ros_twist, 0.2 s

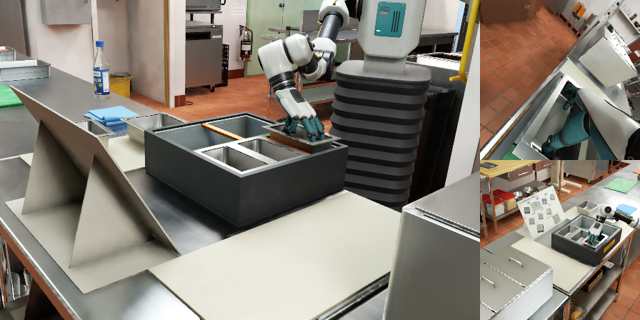R 624 -158 1011, -1 -9 -100, 42 90 -8, 94, tips 19 -2 126, 25 124 114, 4 91 125, -14 122 115, -19 34 62. Base. Camera 1779 86 1395, -89 -30 -35, -34 94 4

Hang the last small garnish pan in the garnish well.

twist: {linear: {x: -0.001, y: 0.003, z: -0.009}, angular: {x: 0.00, y: 0.00, z: 0.00}}
gripper: {position: 0.096}
thumb: {thumb_x: 0.000, thumb_y: 0.000, thumb_z: 0.000}
index: {index_x: 0.000, index_y: 0.000, index_z: 0.000}
middle: {middle_x: 0.000, middle_y: 0.000, middle_z: 0.000}
ring: {ring_x: 0.000, ring_y: 0.000, ring_z: 0.000}
little: {little_x: 0.000, little_y: 0.000, little_z: 0.000}
cmd_vel: {linear: {x: 0.000, y: 0.000}, angular: {z: 0.00}}
